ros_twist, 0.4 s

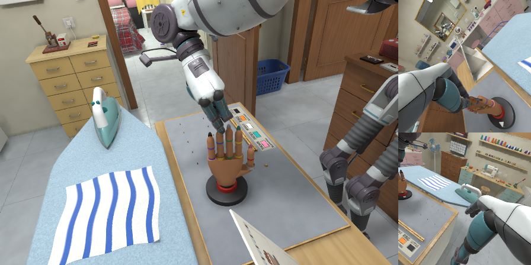R 662 -364 267, -6 25 -97, 97 24 0, 119, tips 21 -14 152, 30 130 154, 6 130 154. L 748 204 239, -30 7 -95, 9 -99 -10, 0, tips 21 -44 153, 26 -63 155, 9 -56 79. Camera 873 660 573, -13 -79 -60, -97 23 -10

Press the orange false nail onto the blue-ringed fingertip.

right_twist: {linear: {x: 0.000, y: 0.000, z: 0.000}, angular: {x: 0.00, y: 0.00, z: 0.00}}
right_gripper: {position: 0.119}
right_thumb: {thumb_x: 0.000, thumb_y: 0.000, thumb_z: 0.000}
right_index: {index_x: 0.000, index_y: 0.000, index_z: 0.000}
right_middle: {middle_x: 0.000, middle_y: 0.000, middle_z: 0.000}
left_twist: {linear: {x: 0.000, y: 0.000, z: 0.000}, angular: {x: 0.00, y: 0.00, z: 0.00}}
left_gripper: {position: 0.011}
left_thumb: {thumb_x: 0.000, thumb_y: 0.031, thumb_z: 0.000}
left_index: {index_x: -0.006, index_y: -0.035, index_z: 0.000}
left_middle: {middle_x: 0.000, middle_y: 0.001, middle_z: 0.017}
